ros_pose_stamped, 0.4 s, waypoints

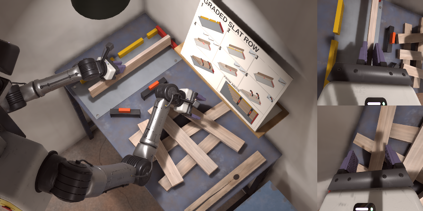R 574 -466 125, 19 -72 -67, -98 -6 -20, 72. L 629 -92 145, 62 -45 -64, -50 -86 12, 17. Camera -183 -640 1800, 38 18 -91, 36 -93 -3
right_pose: {position: {x: 0.5737, y: -0.4664, z: 0.1249}, orientation: {x: 0.637, y: -0.654, z: 0.354, w: 0.203}}
right_gripper: {position: 0.0715}
left_pose: {position: {x: 0.6293, y: -0.0916, z: 0.1453}, orientation: {x: 0.881, y: -0.211, z: 0.391, w: 0.161}}
left_gripper: {position: 0.0165}

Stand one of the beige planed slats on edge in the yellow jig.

right_pose: {position: {x: 0.5565, y: -0.5302, z: 0.0963}, orientation: {x: 0.541, y: -0.712, z: 0.274, w: 0.354}}
left_pose: {position: {x: 0.6597, y: -0.0634, z: 0.1312}, orientation: {x: 0.876, y: -0.235, z: 0.407, w: 0.110}}
left_gripper: {position: 0.0075}
